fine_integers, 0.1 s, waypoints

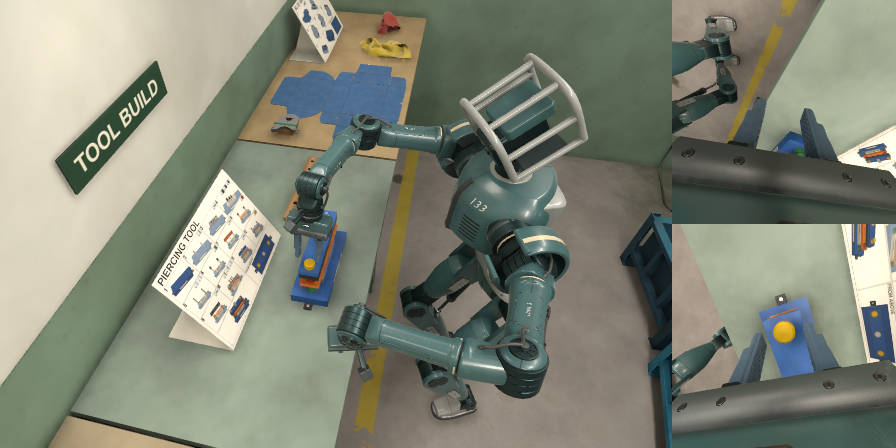R 549 36 185, 12 24 -96, 90 -43 0, 45. L 469 296 142, -2 -26 -97, 100 -8 0, 42. Base. Camera 553 790 1122, -7 -67 -74, -99 12 -2
54864,3638,18466,-25200,-15981,-3402,4545,46895,29607,14237,21707,19961,-2847,4203,0,0,0

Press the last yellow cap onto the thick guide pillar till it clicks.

56226,-1572,18466,-26226,-14515,-3553,4545,46840,29556,14278,21683,19937,-2873,4203,27,-30,0
